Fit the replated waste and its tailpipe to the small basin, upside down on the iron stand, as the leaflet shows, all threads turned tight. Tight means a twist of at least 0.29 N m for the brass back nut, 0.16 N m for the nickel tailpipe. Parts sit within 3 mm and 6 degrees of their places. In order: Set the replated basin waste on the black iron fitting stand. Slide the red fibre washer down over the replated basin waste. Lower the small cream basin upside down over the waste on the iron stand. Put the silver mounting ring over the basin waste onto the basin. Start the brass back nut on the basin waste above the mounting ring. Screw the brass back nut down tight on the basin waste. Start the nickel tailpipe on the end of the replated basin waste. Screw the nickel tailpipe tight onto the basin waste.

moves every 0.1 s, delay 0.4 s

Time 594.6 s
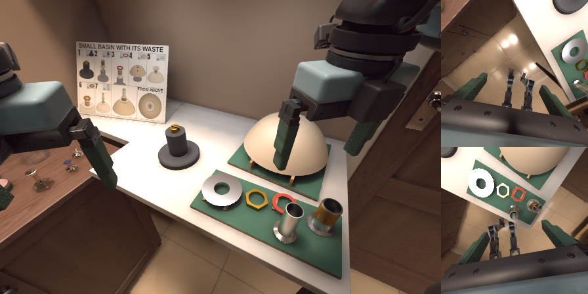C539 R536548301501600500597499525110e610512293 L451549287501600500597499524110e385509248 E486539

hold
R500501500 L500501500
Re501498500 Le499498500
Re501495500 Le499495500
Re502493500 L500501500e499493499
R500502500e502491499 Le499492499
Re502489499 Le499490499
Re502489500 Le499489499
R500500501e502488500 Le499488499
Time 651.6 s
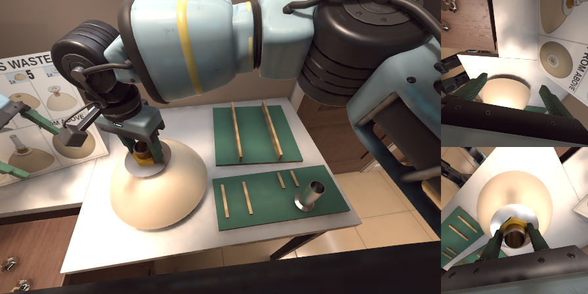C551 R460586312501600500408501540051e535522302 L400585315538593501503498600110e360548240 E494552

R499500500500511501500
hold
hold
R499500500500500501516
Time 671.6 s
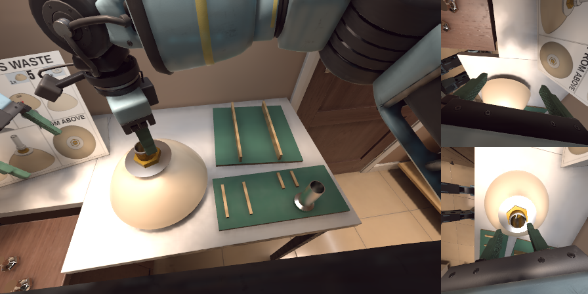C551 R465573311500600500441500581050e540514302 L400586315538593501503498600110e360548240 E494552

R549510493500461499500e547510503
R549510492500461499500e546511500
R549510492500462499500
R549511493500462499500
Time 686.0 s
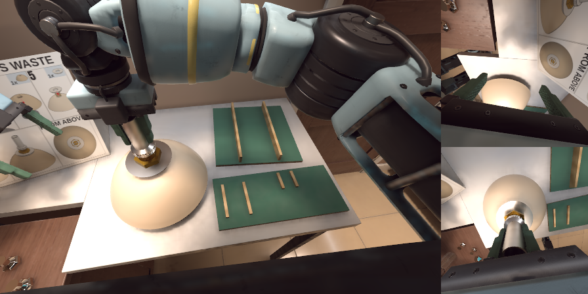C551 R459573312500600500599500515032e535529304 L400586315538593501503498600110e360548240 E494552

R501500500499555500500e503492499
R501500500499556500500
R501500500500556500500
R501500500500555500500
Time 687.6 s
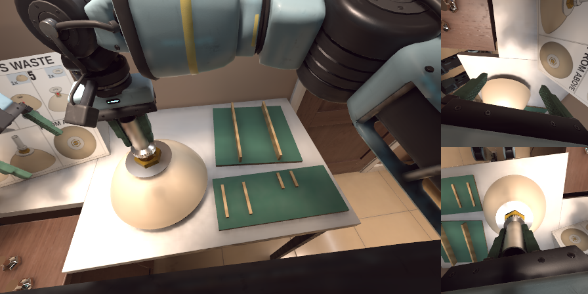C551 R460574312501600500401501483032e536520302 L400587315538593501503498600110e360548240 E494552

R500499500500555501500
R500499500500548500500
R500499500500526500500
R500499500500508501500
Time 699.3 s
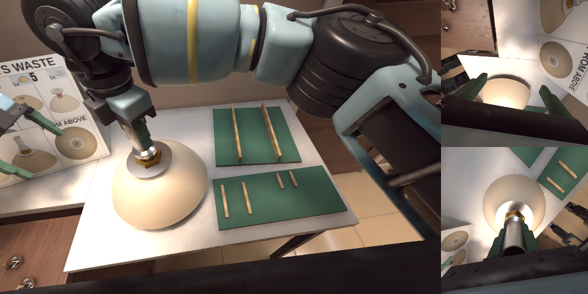C551 R459575313500600500576500435032e535528304 L400588316538593501503498600110e360548241 E494552

R501500500500551500500
R501500500499551500500
R501500500499552500500
R501500500499552500500e501492499
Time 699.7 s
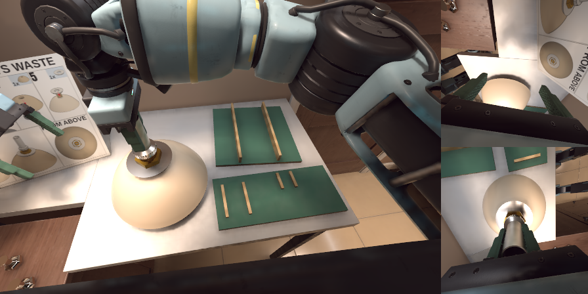C551 R459575313500600500508500400032e536527304 L400587316538593501503498600110e360548241 E494552

R501500500499551500500
R501500500499551500500
R501500500499552500500
R501500500499552500500
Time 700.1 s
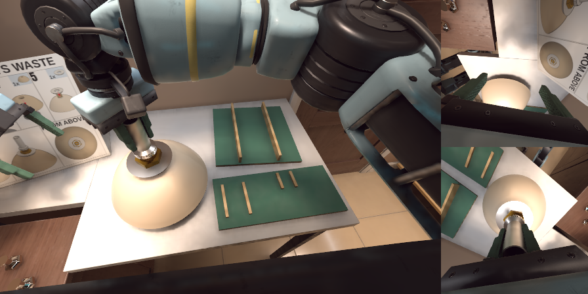C551 R459575313500600500435500424032e536525304 L400587316538593501503498600110e360548241 E494552

R501500500499551500500
R501500500499551501500
R501500500499548501500
R501500500499541500500
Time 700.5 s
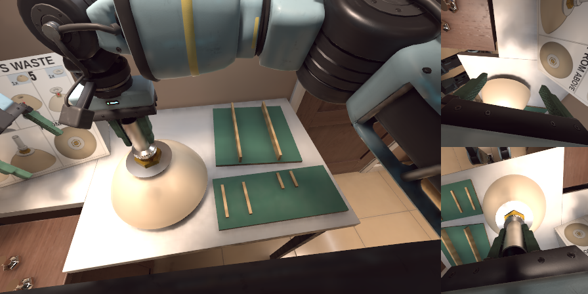C551 R460574312500600500400500492032e536521302 L400587315538593501503498600110e360548241 E494552

R501499500500528500500
R501499500500512500500
hold
hold
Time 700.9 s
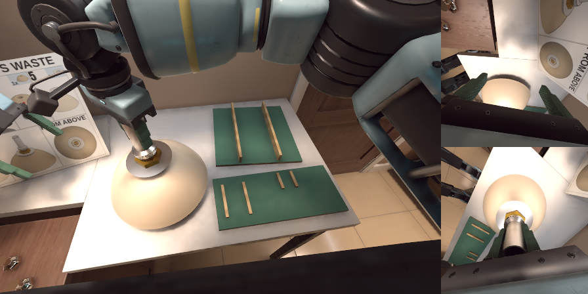C551 R460574312500600500421500561032e536518302 L400587315538593501503498600110e360548241 E494552

R501499500500501500532
hold
hold
hold
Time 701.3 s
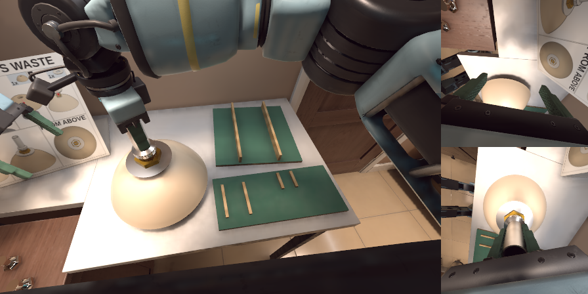C551 R460574312500600500438500579032e536518301 L400587315538593501503498600110e360548241 E494552

hold
hold
R503500502500500500520
R512500510e512496502
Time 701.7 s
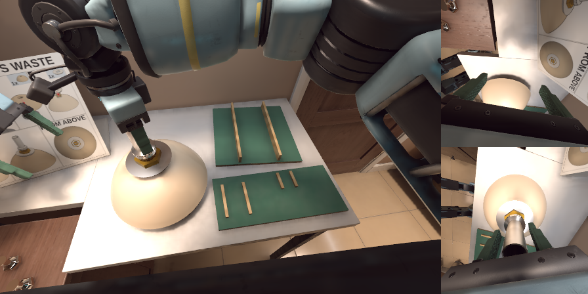C551 R460574312500600500439500579064e536517301 L400587315538593501503498600110e360548241 E494552

R524501516
R536500518
R544499514
R549500503
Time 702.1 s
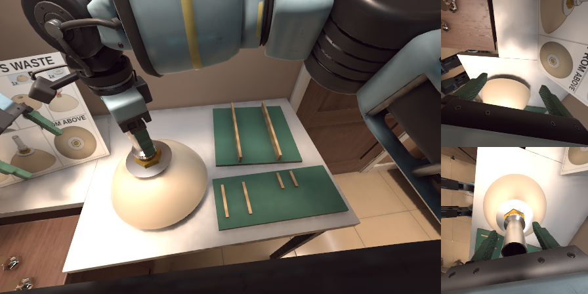C551 R461574313500600500439500579081e537517302 L400587315538593501503498600110e360548241 E494552

R551500493
R550500488
R549500487
R544500488
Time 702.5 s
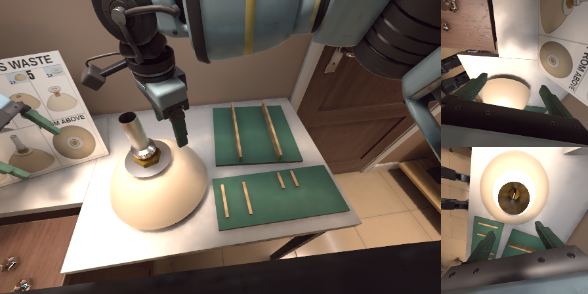C551 R478573319500600500439500579084e550515304 L400586315538593501503498600110e360548240 E494552

R537500490500500499500
R527500493
R517500496
R507500498
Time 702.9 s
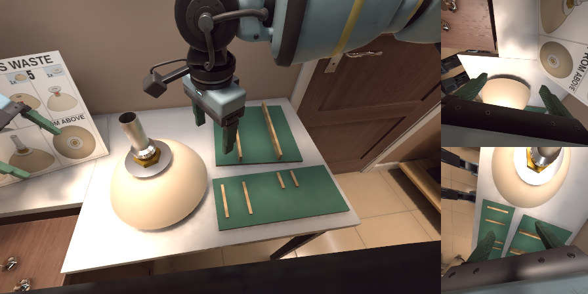C551 R500573314500600500439500579084e574513304 L400586315538593501503498600110e360548240 E494552

hold
hold
hold
hold
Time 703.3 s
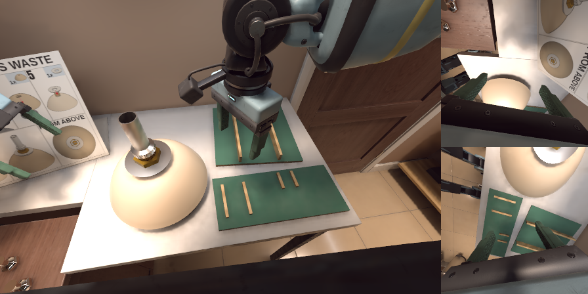C551 R510573311500600500439500579084e586513302 L400586315538593501503498600110e360548240 E494552

hold
R500501500
hold
hold
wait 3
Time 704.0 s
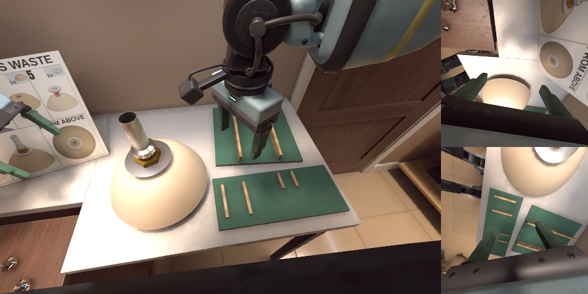C551 R510573311500600500439500579084e586513302 L400586315538593501503498600110e360548240 E494552

hold
hold
hold
hold
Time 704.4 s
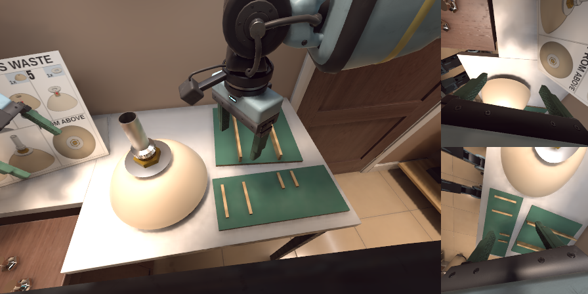C551 R510573311501600500439500579084e586513302 L400586315538593501503498600110e360548240 E494552

hold
hold
hold
hold
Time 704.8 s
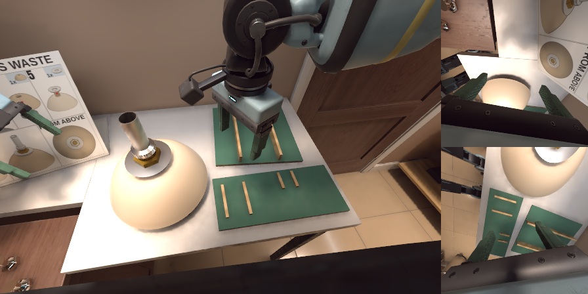C551 R510573311500600500439500579084e586513302 L400586315538593501503498600110e360548240 E494552

done
